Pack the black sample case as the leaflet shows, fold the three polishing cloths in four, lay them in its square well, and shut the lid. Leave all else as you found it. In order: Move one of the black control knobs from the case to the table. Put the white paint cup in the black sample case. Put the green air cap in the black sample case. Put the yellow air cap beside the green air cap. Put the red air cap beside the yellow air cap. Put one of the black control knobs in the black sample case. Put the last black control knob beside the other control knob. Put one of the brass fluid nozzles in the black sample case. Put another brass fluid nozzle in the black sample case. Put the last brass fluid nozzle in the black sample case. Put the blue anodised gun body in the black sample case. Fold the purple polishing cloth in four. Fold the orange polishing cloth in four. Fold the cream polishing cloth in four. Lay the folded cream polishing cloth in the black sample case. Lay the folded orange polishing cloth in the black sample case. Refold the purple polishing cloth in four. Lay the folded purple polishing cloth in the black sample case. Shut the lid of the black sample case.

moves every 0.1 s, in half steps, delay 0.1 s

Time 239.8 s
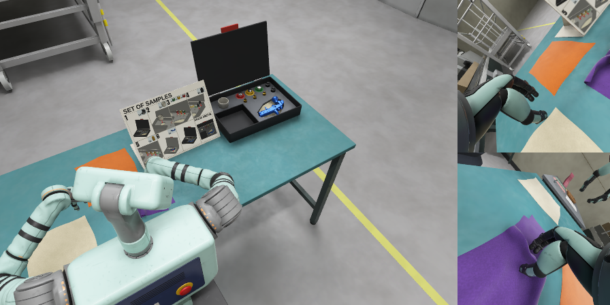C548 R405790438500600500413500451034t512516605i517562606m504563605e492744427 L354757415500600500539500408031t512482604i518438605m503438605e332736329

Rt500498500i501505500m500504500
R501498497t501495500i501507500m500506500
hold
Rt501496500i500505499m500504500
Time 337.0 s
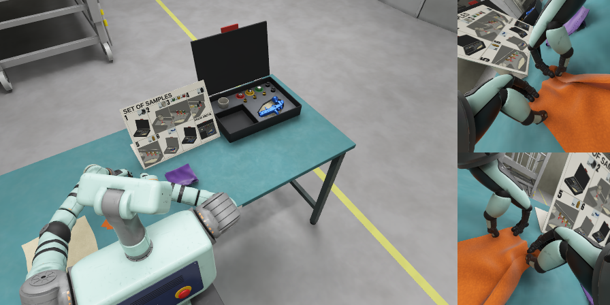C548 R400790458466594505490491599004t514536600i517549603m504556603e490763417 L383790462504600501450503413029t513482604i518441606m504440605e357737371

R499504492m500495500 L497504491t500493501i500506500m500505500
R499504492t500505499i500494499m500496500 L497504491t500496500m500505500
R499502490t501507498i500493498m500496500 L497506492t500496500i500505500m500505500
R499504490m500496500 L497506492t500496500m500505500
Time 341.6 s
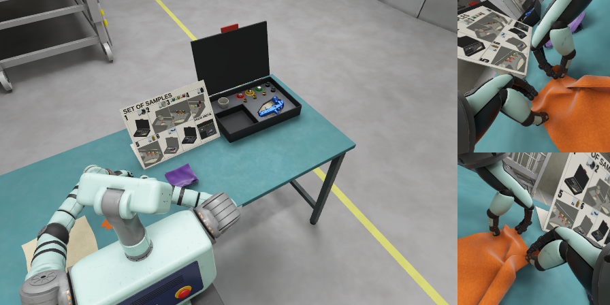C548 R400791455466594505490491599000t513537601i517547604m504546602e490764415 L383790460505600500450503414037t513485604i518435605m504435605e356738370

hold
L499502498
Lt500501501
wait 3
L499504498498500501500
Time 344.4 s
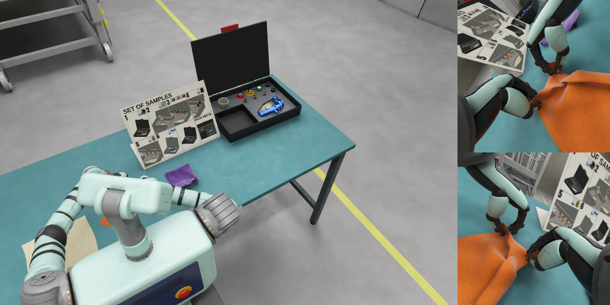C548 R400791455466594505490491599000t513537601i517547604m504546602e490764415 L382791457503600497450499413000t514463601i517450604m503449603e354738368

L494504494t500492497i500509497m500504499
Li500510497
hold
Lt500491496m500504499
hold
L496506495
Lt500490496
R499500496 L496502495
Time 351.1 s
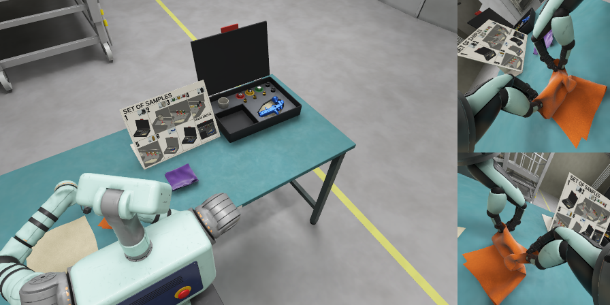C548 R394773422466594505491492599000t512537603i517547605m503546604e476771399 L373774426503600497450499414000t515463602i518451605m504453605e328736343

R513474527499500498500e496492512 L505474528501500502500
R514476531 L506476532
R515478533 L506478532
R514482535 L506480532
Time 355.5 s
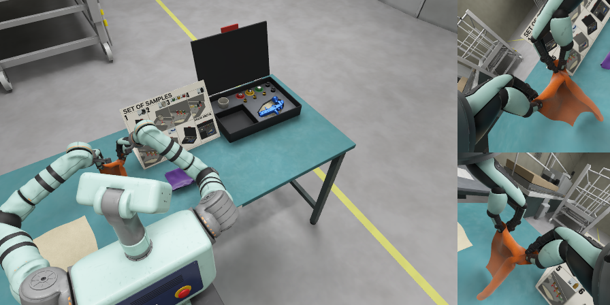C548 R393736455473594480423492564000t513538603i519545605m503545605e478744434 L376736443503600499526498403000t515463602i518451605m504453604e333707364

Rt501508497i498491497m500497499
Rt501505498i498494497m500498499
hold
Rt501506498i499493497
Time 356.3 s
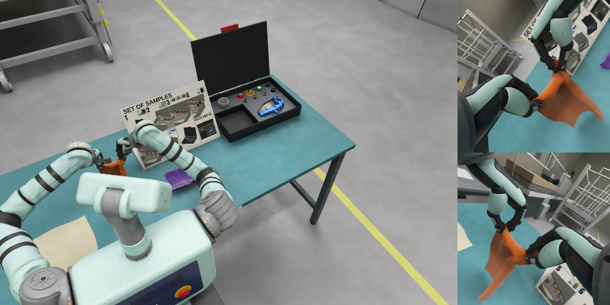C548 R393736455473594480423492564000t512537603i518546606m504545605e478744434 L376736443503600499526498403000t515463602i518451605m504453604e333707364

Rt502515493i498487494
Rt501511495i498489496m500496498
Rt501508497i498492497
Rt501510496i498490496
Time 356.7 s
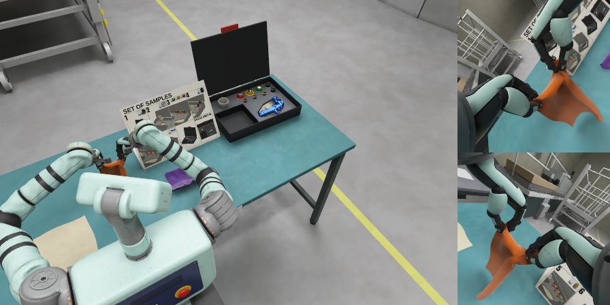C548 R393736455473594480423492564000t513538603i519546606m503545605e478744434 L376736443503600499526498403000t515463602i518451605m504453604e333707364

Rt502512495i498489495m501496498
Rt502514494i499488495m501495498
Rt503515493i499487494
hold
Rt502512495i498489496m500496498
Rt501511496i498490496
Rt502513495i498488495m500495498
Rt502515493i498487494m500495497
R501500497t502516493i499486494m500494497 L501500496
R502508493i499486494 L501508489
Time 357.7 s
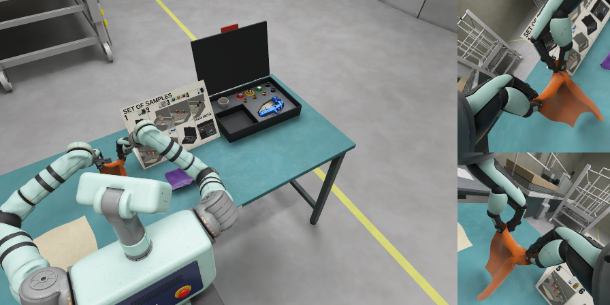C548 R393736455473594480423492564000t512538603i517545606m503544605e478744434 L376736443503600499526499403000t515463602i518451605m504453604e333707364

R502516487t502515493i498487494 L501516485
R503520484t501510496i497491496m501497498 L501518485
R503520484t502509497m501497499 L501518485
R505520484t502511496i500489496 L503520482
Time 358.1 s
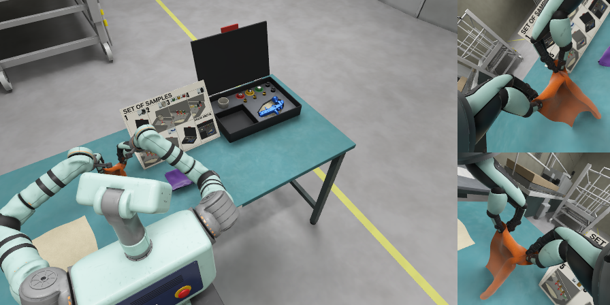C548 R393739453473594479423492564000t512538603i517545606m503544605e479747432 L376740441503600499526499403000t515463602i518451605m504453604e332710363

R506520479t502513495i499488495m501495498 L503522476
R505520471t502515493i498486494 L503520470
R505520465t502516493m500494497 L504520463
R507522458i498485494e505526477 L505522458
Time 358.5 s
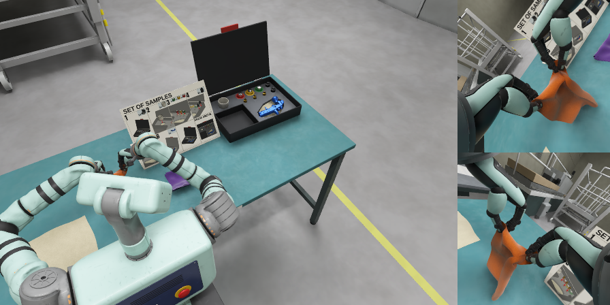C548 R394745447473594480423492564000t512538604i517546606m504544605e481751429 L377746435503600500526499403000t515463602i518451605m504453604e330713360

R507522458 L505522456
R507522458 L504522454
R510524459m501494497 L506522454
R511524458 L506522456
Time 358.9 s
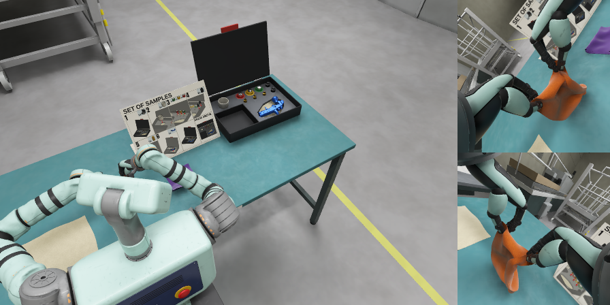C548 R395751438473594480423491564000t511538604i515545606m503544605e483756424 L378751426503600500526499403000t515463602i518451605m504454604e327716355

R512522460 L507522458
R515524463 L512524460
R520526464 L515524461e499526485
R522524465 L517524463
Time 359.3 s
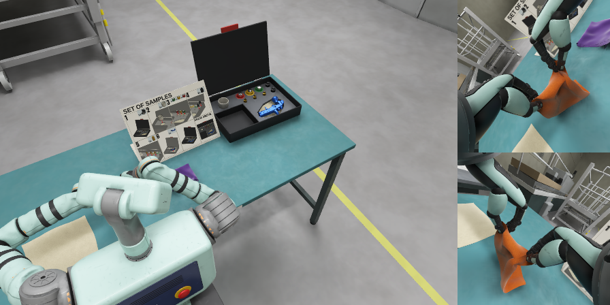C548 R398757429473594480423491564000t511538604i515545606m503544605e487761419 L381757417503600500526499403000t515463602i518451605m504454604e325719350

R523526467 L520526464
R523526467e523522467 L520526464
R523524467e523520467 L518524465
R520522472e523514473 L517520469
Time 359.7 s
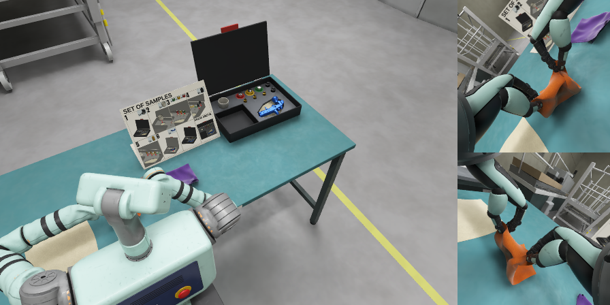C548 R402763421472594480423491564000t511538604i515545606m503544605e492766412 L385763410503600500526499403000t515463602i518451605m504454604e326725348

R518518477e518510479 L513516475
R514512485 L509512482
R510506491 L506506487
R505502496
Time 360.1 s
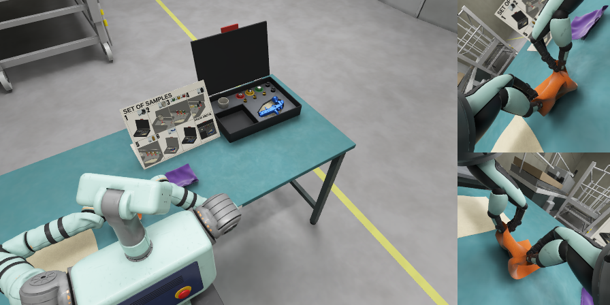C548 R405767417473594479423492564000t511538604i515545606m503544605e496769407 L388767405504600500526499403000t515463602i518451605m504454604e327728347

L501498496
hold
hold
R501506497502508499500 L492504503500508500500
R497514497502516499500 L487512506500516500500
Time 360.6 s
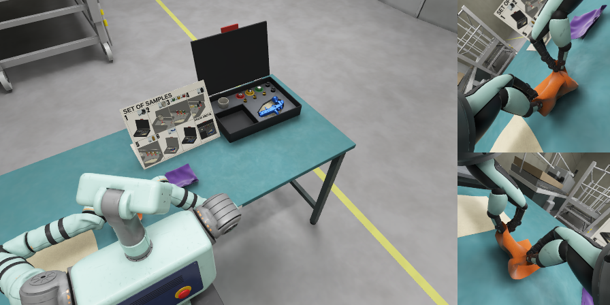C548 R405767416473594479423492564000t511538604i515545606m503544605e497770406 L388767404503600499526498403000t515463602i518451605m504454604e327729347

R494516496500520500500 L485516505500520500500
R496516493499520498500 L485516505500520500500
R497516497501520497500 L485514507500520500500
R496516501502520499500 L485514511500518500500
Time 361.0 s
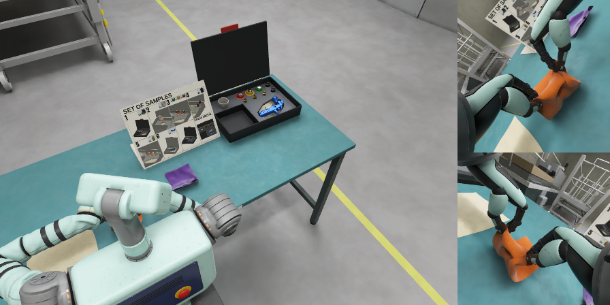C548 R404770415470594482431492572000t511538604i515545606m503544605e495772400 L386771406503600499514498401000t515463602i518451605m504454604e325730342

R496516508502516499500 L489512516500514500500
R498512513500512500500t503517492 L490512520503512501500
R497510518500510500500 L489510523503510501500
R498512520502510499500 L489510525500508500500
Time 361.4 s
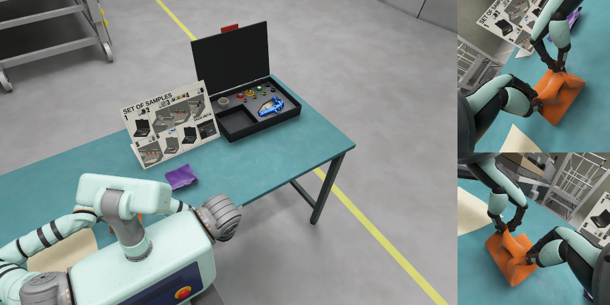C548 R402774417469594487441492581000t511538604i515545606m503543605e493774397 L383775410503600498501498400000t515463602i518451605m504454604e324730340

R499512522502510499500 L490510527500508500500
R497512522500510500500 L492510526500508500500
R497512524 L491512524500506500500
R497514524 L491514524
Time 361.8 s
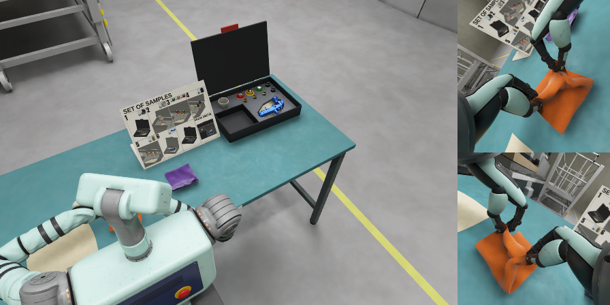C548 R401778421468594489447492585000t512538604i515545606m503543605e493774397 L381778415503600498494498400000t515463602i518451605m504454604e325730341

R497516524 L491514524
R497516524 L493514523
R499514522 L494514521
R500512519 L493512517
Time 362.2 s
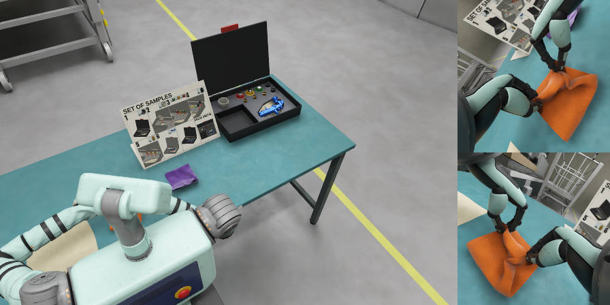C548 R400781426468594489448492585000t512538604i515545606m503543605e493773399 L380781420503600497493498400000t515463602i518451605m504454604e326732343

R501508515 L496506512
R501504510 L496502508
hold
hold
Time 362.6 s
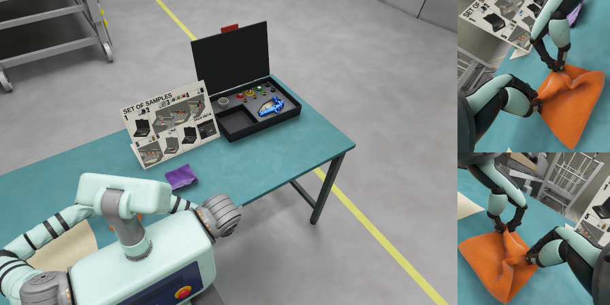C548 R399784429468594489448492585000t512538604i515545606m503543605e493772401 L379784424503600497493498400000t515463602i518451605m504454604e328733345

hold
R508486485502504499500 L500486487503502501500
R509474470502506499500 L502476474501504502500
R509468463499506498500e487508479 L503472470500506500500
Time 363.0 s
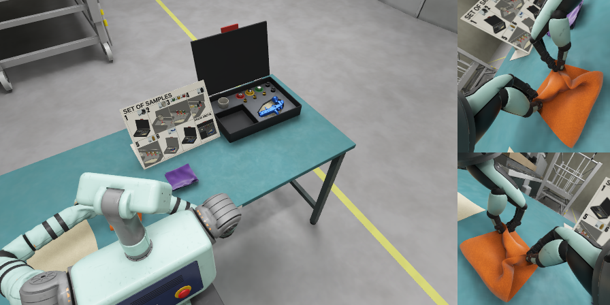C548 R399783428467594490449492585000t512538604i515545606m503543605e493773400 L379784423503600498492498400000t515463602i518451605m504454604e327733344

R511468463499506498500e487506481 L503472470500506500500
R511470463502506499500e489504487 L504474469500506500500
R511472463502506499500e492502494 L504476469500506500500
R510478461499506498500t503517492e491504490 L504478469500506500500
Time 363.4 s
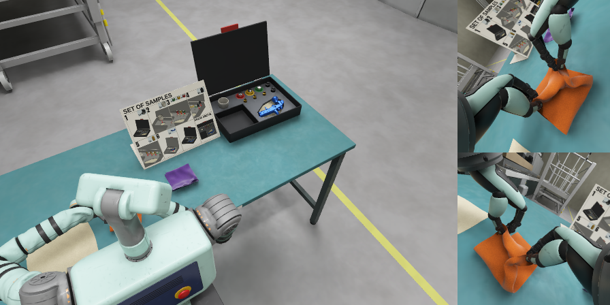C548 R401777420467594491453491588000t512538604i515546606m503543605e491774395 L380778416503600498488499401000t515463602i518451605m504454604e324730340

R510482461499506498500e490504489 L506480466498506501500
R510486459500506500500e494502494 L505482465498506501500
R510488459500508500500e497500499 L505484465500506500500
R511492463499508498500e496498499 L506486468500506500500
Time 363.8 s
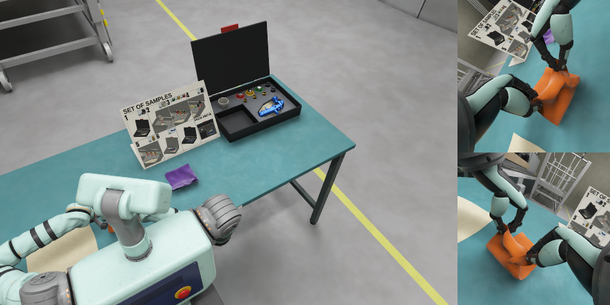C548 R402773410466594493457491590000t512538604i515546606m503543605e490775393 L382774408503600498483499401000t515463602i518451605m504454604e321727337

R509496470499506498500 L504490475500506500500
R507506483500504500500 L502500487498506501500
R506518494500504500500 L499510498498506501500
R503524503499504498500 L499514509
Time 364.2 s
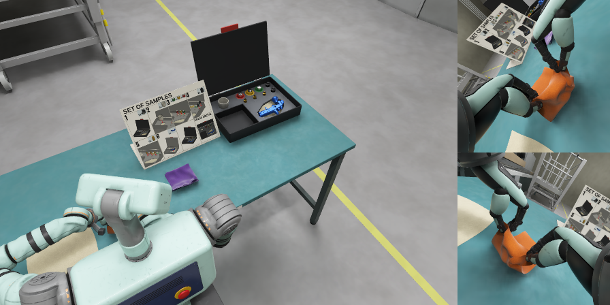C548 R403774405466594494461491592000t512537604i515546606m503543605e490775392 L383774404503600498478498402000t515463602i518451605m504454604e320726333

R503524514501504497500 L497516516501504502500
R501518523500504500500e509498508 L493512523
R499512530500502500500 L493508530
R499510534 L492506534
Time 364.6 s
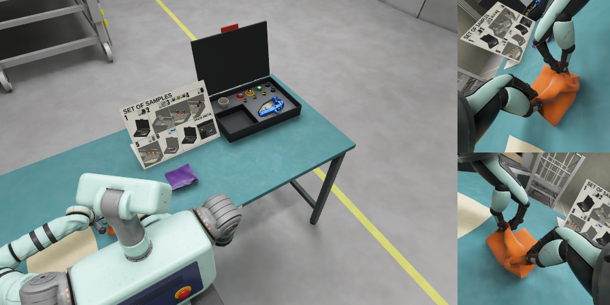C548 R403778409466594495463492593000t512537604i515546606m503543605e492775393 L382778408503600497476498403000t515463602i518451605m504454604e321728335

R497508537 L489506537
R497506537 L491506537
R497506535 L491506537
R498508532 L492506534
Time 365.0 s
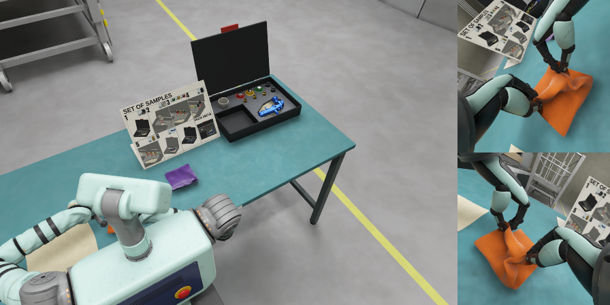C548 R401781416466594495463492593000t512537604i515546606m503543605e492774397 L380780415503600497476498403000t515463602i518451605m504454604e323729339

R499510530e506488525 L493508530
R501510527e506488525 L494512527
R501510527 L494512525
R499510523 L495510523
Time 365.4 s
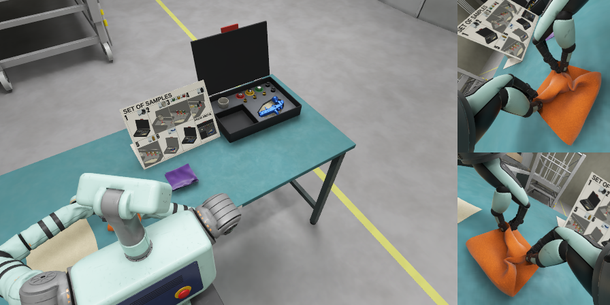C548 R400783423466594495463492593000t512537604i515546606m503543605e493771402 L379783422503600497476498403000t515463602i518451605m504454604e326730343

R500508519 L494508519
R503504514 L496504514
R503502509 L497502509
hold
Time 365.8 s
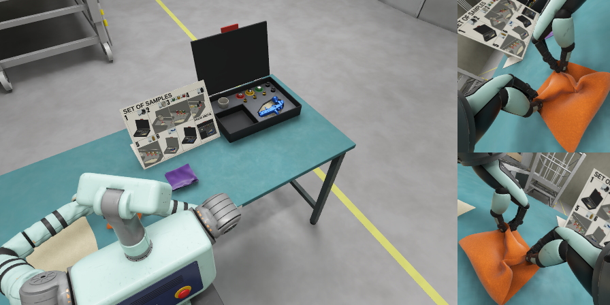C548 R399785426466594495463492593000t512537604i515546606m503543605e494770405 L379785426503600497476498403000t515463602i518451605m504454604e327731346

hold
hold
R505488490500496500500 L500486487500494500500
R508476480500490500500 L501474472500490500500
R509472476502488499500 L504470467500488500500
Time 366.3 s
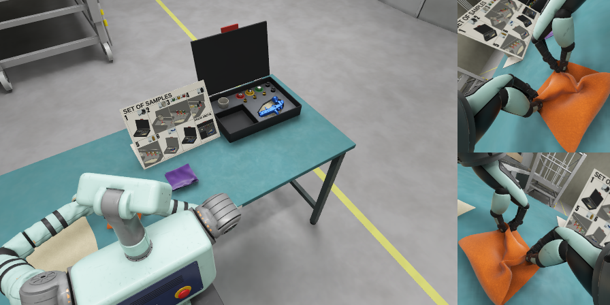C548 R399785427466594495463492592000t512537604i515546606m503543605e494770405 L379786426503600497477498403000t515463602i518451605m504454604e327731345

R509474476501488497500 L506472466500488500500
R510476478499488498500 L506474466501488502500
R508478480500488500500 L506478468501486502500
R511484482500484500500e515488520 L509484470500482500500e496496493
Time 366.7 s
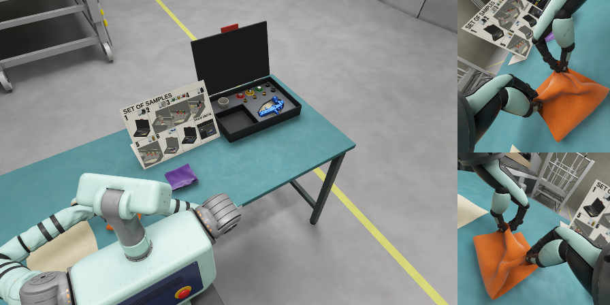C548 R401779421467594492454492588000t512538604i515546606m503543605e495770405 L380779418503600498486499401000t515463602i518451605m504454604e325730341

R512490485500478500500e521484527 L511490469500478500500
R513496487499476498500e525484525 L513494470498476501500
R513498487499476498500 L515496470498476501500
R513498487500476500500 L515498470500476500500
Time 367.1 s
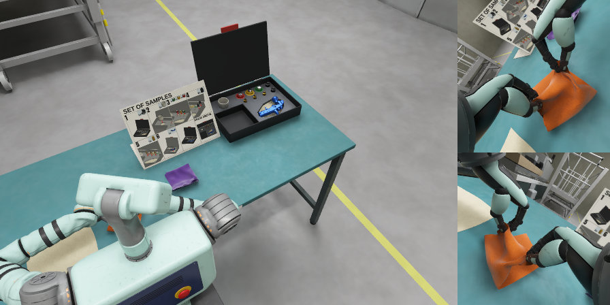C548 R403777417469594487441492580000t511538604i515546606m503543605e499768410 L383778411503600498502498400000t515463602i518451605m504454604e325731340

R513498487500476500500 L515498470500476500500
R511498488500478500500 L514498472500480500500
R510498491500482500500 L511498477501484502500
R508498493500488500500 L507496483501486502500
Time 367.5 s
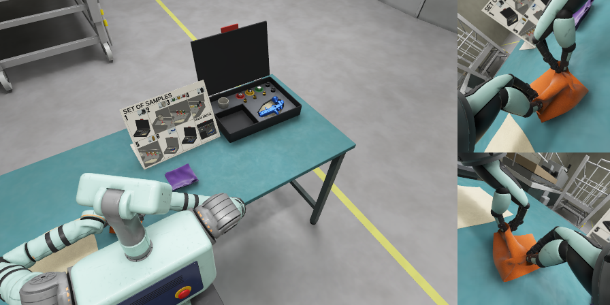C548 R405777415471594482429492570000t511538604i515546606m503543605e504764414 L386778406504600499517498402000t515463602i518451605m504454604e327736340

R505498496500492500500 L506496487500490500500
hold
hold
hold
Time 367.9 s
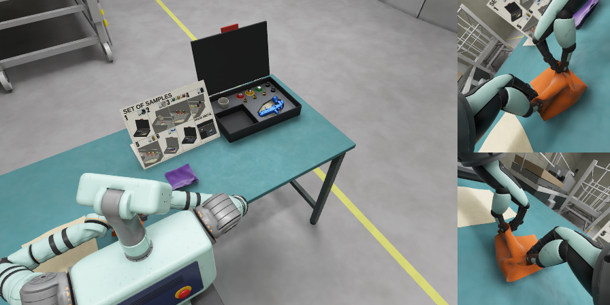C548 R406778413472594479423491564000t511538603i515546606m503543605e506763415 L388778403504600500526499403000t515463602i518451605m504454604e328738341

hold
B496500500
B484500500
B468500501
L506492487501500502500 B457500501
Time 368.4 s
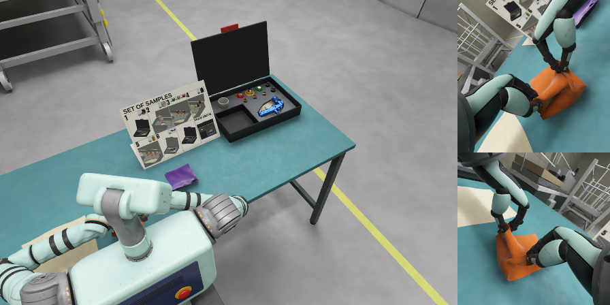C548 R406778412473594479423492564000t511538603i515546606m503544605e508763412 L388778401504600499526498403000t515463602i518451605m504454604e330738338

B454500501
B458499501
B470499501
B486500501
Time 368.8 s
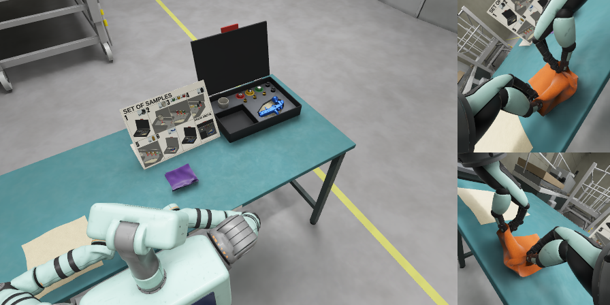C548 R418777392472594480423491563000t511538603i515546606m503544605e517763396 L400777382503600500526499404000t515463602i518451605m504454604e340738321

hold
hold
hold
hold
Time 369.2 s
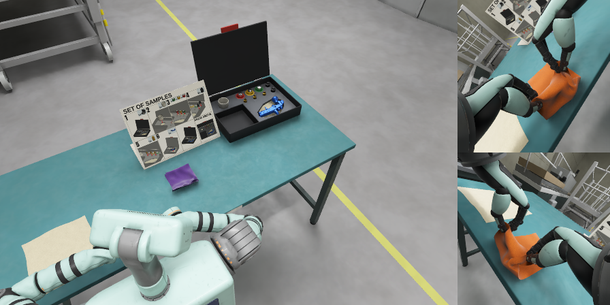C548 R418778392473594479423492563000t511538603i515546606m503544605e519763394 L400778381504600499526498404000t515463602i518451605m504454604e342738318

R510492491502500499500
hold
hold
hold
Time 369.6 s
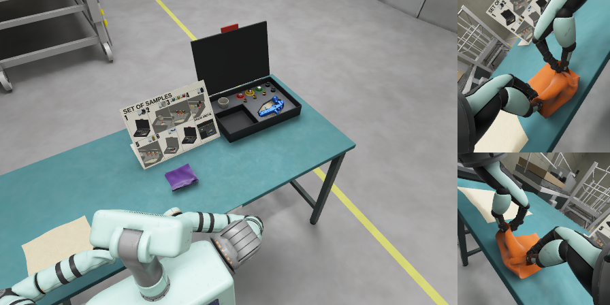C548 R419777390473594479423491563000t511538603i515546606m503544605e519763393 L401778380503600499526499404000t515463602i518451605m504454604e342738318

R499502503500502500500 L499492509500506500500
R501506502500504500500 L499484517500510500500
R501508504500504500500 L499480522500512500500
R500508506502504499500 L497482522500512500500
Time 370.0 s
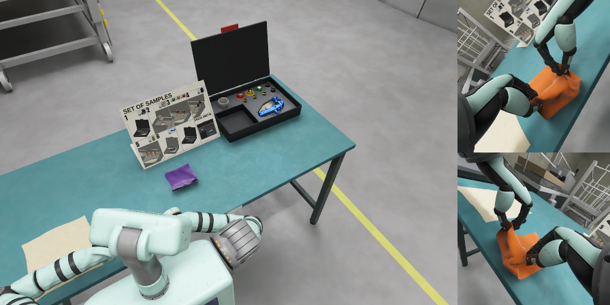C548 R418779391472594479424492564000t511538603i515546606m503543605e519763393 L400777382503600499523498403000t515463602i518451605m504454604e341736319

R499510509502504499500 L495484523500512500500
R497510509500506500500 L494486525500512500500
R498508513 L492494526502510499500
R499508515500504500500 L490500527503510501500
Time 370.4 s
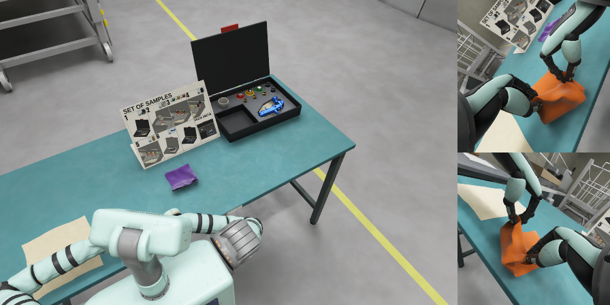C548 R418781393472594481426491567000t511538603i515546606m503543605e518764392 L400774387503600498514498401000t515463602i518451605m504454604e340733321

R497508518500506500500 L490504527503512501500
R496506520 L490508527502510499500
R496506520501504497500 L488510527500510500500
R496506520502506499500 L488510527500510500500
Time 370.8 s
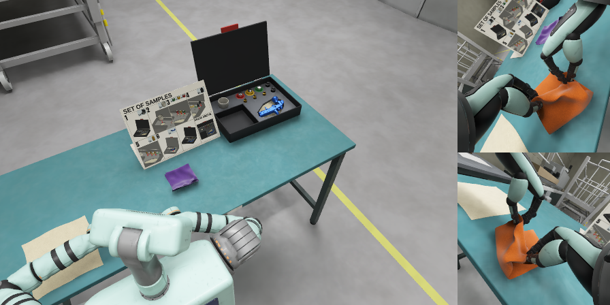C548 R416783397471594481428492569000t511538604i515546606m503543605e518764392 L398776393503600498505498400000t515463602i518451605m504454604e341733322

R495506523 L489512525502508499500
R496504520500504500500 L490516522502506499500
R496504520 L490518520500504500500
R496502520500504500500 L492518520500504500500
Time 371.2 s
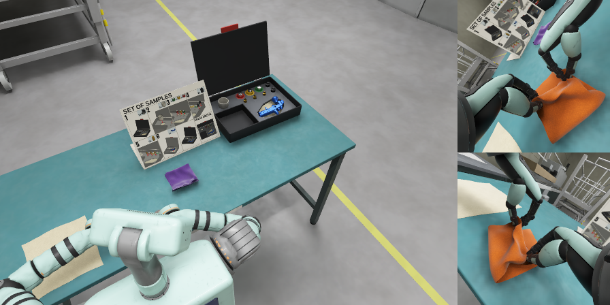C548 R415784402470594482431491572000t511538604i515546606m503543605e517763393 L395780399503600498499498400000t515463602i518451605m504454604e342733323

R496502518 L493514517502504499500
R497502516 L494512513
R497500511502502499500 L495508510503502501500
R500498506 L497504505501502502500
